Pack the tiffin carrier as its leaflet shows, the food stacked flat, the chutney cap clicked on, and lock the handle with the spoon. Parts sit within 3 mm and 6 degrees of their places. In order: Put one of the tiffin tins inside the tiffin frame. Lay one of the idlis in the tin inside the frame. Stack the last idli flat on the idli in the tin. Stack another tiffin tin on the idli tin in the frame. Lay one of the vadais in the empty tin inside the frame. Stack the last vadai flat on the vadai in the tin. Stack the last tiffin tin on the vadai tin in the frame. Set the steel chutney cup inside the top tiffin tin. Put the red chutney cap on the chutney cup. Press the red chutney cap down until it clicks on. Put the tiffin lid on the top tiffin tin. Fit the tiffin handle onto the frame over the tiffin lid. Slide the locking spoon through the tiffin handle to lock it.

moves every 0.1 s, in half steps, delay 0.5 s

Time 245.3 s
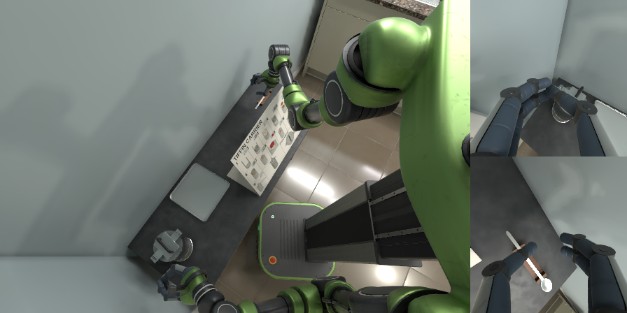C568 R526765457451584521451453574036t500473646i512526647m488526646e559700374 L441701235415553506507500600000t500504645i512495646m488496647e563710223

R544514525511484485500
R530510516508490490500
R517504506
hold
R504498499501500499500
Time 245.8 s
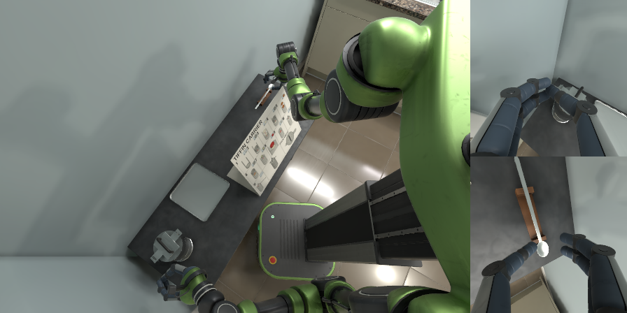C568 R543772467461589522431456557036t500473646i512526647m488526646e561697381 L441701235415553505507500600000t500504645i512495646m488496647e563710223

R501498499
hold
hold
hold
R500498497
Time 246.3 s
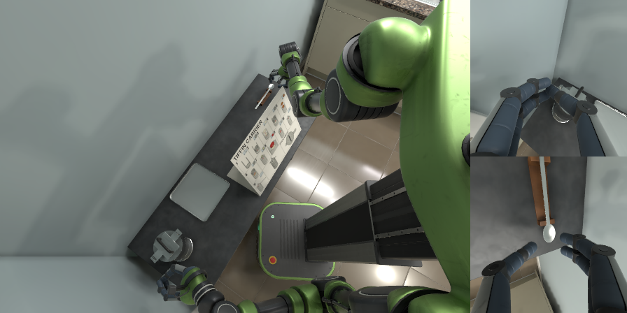C568 R548774470464590523425457551036t500473646i512526647m488526646e562696382 L441701235415553505507500600000t500504645i512495646m488496647e563710223

L502500496
R500498494
hold
hold
hold
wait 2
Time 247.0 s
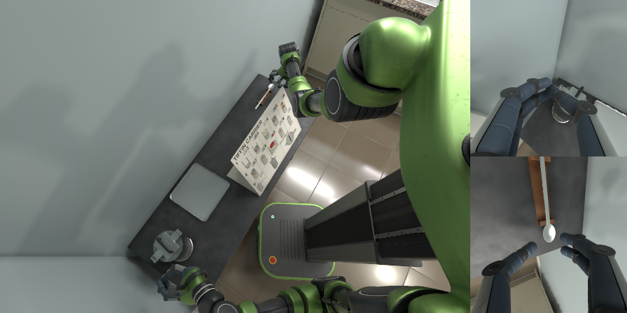C568 R548775470465591524425457550036t500473646i512526647m488526646e562696382 L441701235415553505507500600000t500504645i512495646m488496647e563710223

R493512501
R486526505
R480540508
R480544510
R484538506
R488526505
R496512501
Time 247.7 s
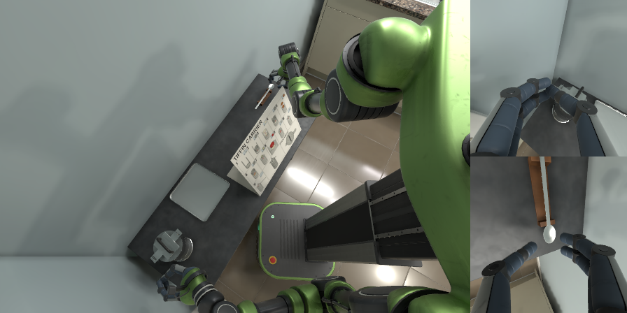C568 R546777470465591524425457550036t500473646i512526647m488526646e561696383 L441701235415553505507500600000t500504645i512495646m488496647e563710223

hold
hold
hold
hold
hold
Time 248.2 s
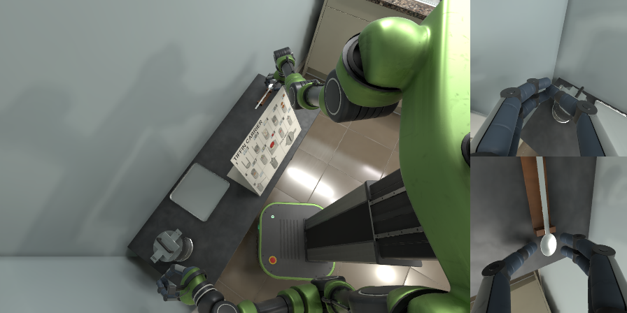C568 R543784472465591524425458550036t500473646i512526647m488526646e559691389 L441701235415553505507500600000t500504645i512495646m488496647e563710223

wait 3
Rt500503500i500498500m500498500
Rt500506500i500495500m500496500
Rm500496500
Rt500506500i500495500m500496500
Rt500506500i500495500m500496500
Rt500506500i500495500m500496500
Rt500506500i500495500m500496500
Rt500506500i500495500m500496500
Rt500506500i500495500m500496500
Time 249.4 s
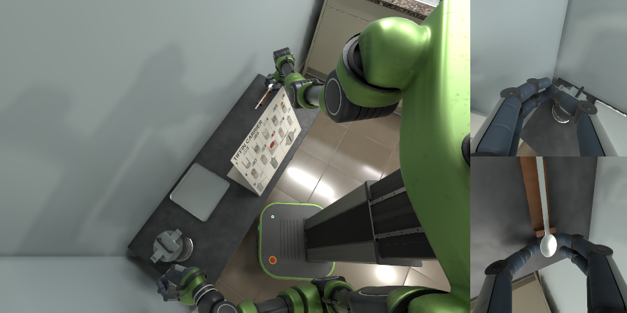C568 R543784472465591524425457550027t500478646i512522647m488523646e559691389 L441701235415553505507500600000t500504645i512495646m488496647e563710223

Rt500506500i500495500m500496500
Rt500506500i500495500m500496500
Rt500505500i500495500m500496501
Rt500501499i500499499m500496500
Rt500502499i500498499m500499500
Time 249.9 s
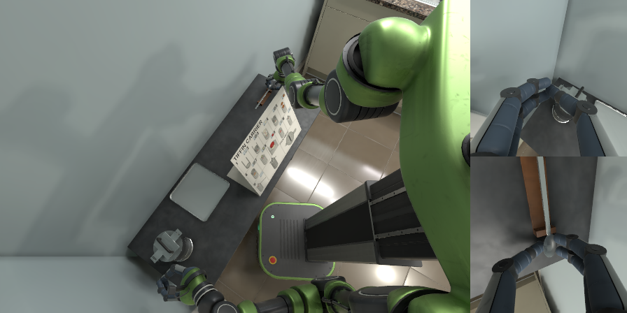C568 R543784472465591524425457550011t500487646i512515647m488517646e559691389 L441701235415553505507500600000t500504645i512495646m488496647e563710223

Rt500507497i500495498m500497498
Rt500512495i500491497m500494497
Rt500514493i500488495m500490496
hold
Rt500512494
